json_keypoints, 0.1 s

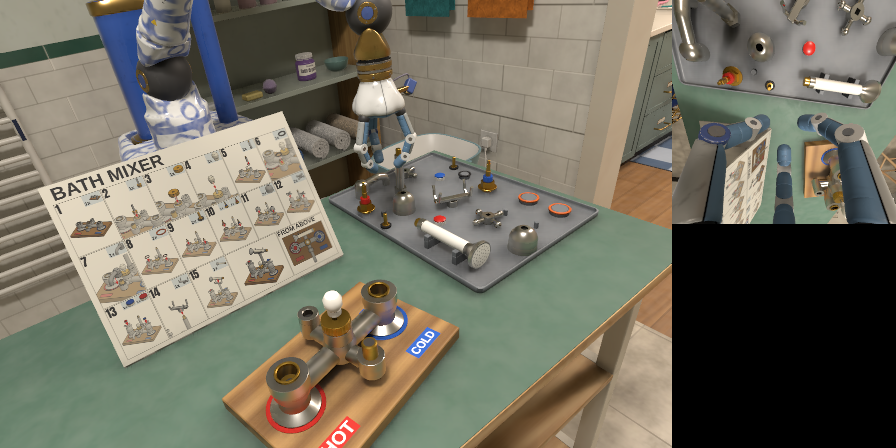R 484 240 169, 6 -3 -100, 93 -36 7, 37, tips 0 -27 147, 23 13 146, -23 14 146. Base. Camera 1072 -220 498, -74 43 -52, 56 82 -13
{"arm": {"points": [476.7, 243.6, 288.3, 457.6, 250.3, 166.6, 511.1, 229.8, 170.6], "thumb": [0.0, -26.9, 146.8], "index": [22.8, 13.0, 146.4], "middle": [-23.2, 13.6, 146.5]}, "base": [0.0, 0.0, 0.000]}

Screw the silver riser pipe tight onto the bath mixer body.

{"arm": {"points": [439.3, 290.8, 285.2, 415.5, 293.6, 164.2, 472.1, 285.2, 166.4], "thumb": [0.0, -27.0, 146.8], "index": [23.1, 13.2, 146.5], "middle": [-23.6, 13.7, 146.4]}, "base": [0.0, 0.1, 0.000]}
